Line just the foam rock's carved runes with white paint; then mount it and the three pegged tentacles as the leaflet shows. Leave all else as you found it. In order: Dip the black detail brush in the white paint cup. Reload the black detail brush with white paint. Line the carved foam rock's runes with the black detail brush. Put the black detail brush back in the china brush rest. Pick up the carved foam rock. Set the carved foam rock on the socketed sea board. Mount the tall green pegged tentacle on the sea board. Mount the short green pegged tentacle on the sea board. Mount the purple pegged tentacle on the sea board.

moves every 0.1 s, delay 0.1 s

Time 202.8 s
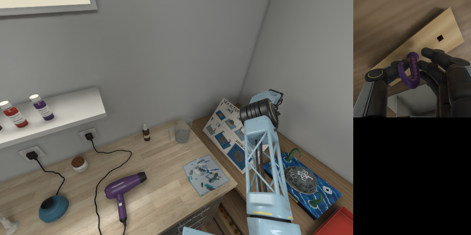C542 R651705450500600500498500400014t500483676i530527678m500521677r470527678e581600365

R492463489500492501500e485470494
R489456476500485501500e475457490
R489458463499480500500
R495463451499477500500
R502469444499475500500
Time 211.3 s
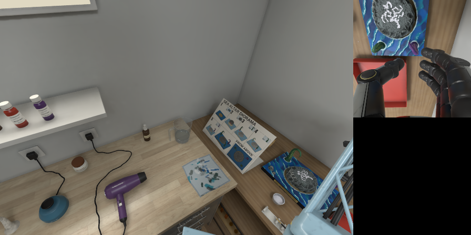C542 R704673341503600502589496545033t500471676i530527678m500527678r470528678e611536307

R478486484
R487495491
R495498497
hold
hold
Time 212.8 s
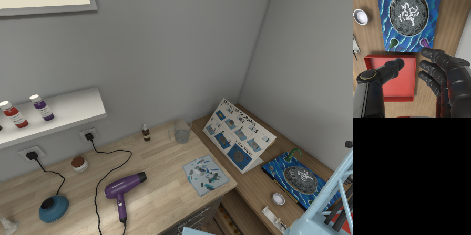C542 R694665334503600501589497545033t500471676i530527678m500527678r470527678e603528301

hold
hold
hold
hold
hold
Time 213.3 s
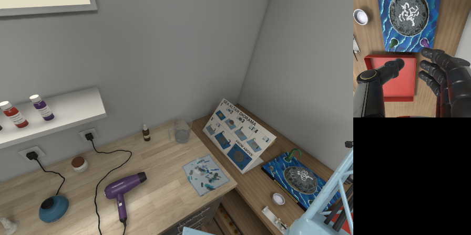C542 R694665334503600501589497545033t500471676i530527678m500527678r470527678e603528301

done
